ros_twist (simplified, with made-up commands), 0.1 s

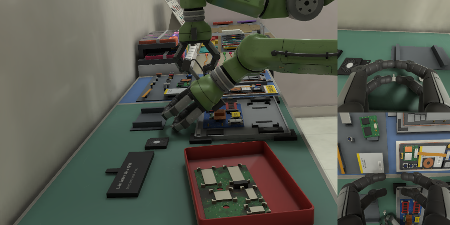R 481 -153 75, 0 0 -100, -100 1 0, 28, tips 19 -22 131, 18 22 131, -18 22 131, -18 -22 130. L 547 108 17, 82 1 -58, 1 -100 0, 0, tips 18 8 130, 18 -5 130, -18 -11 130, -18 12 130. Base. Camera 419 1044 324, 12 -95 -29, -99 -10 -8

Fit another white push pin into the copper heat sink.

right_twist: {linear: {x: 0.000, y: 0.000, z: 0.000}, angular: {x: 0.00, y: 0.00, z: 0.00}}
right_gripper: {position: 0.027}
right_thumb: {thumb_x: 0.000, thumb_y: 0.000, thumb_z: 0.000}
right_index: {index_x: 0.000, index_y: 0.000, index_z: 0.000}
right_middle: {middle_x: 0.000, middle_y: 0.000, middle_z: 0.000}
right_ring: {ring_x: 0.000, ring_y: 0.000, ring_z: 0.000}
left_twist: {linear: {x: 0.000, y: 0.000, z: 0.051}, angular: {x: 0.00, y: 0.00, z: 0.00}}
left_gripper: {position: 0.000}
left_thumb: {thumb_x: 0.000, thumb_y: 0.000, thumb_z: 0.000}
left_index: {index_x: 0.000, index_y: 0.000, index_z: 0.000}
left_middle: {middle_x: 0.000, middle_y: 0.000, middle_z: 0.000}
left_ring: {ring_x: 0.000, ring_y: 0.000, ring_z: 0.000}
cmd_vel: {linear: {x: 0.000, y: 0.000}, angular: {z: 0.00}}
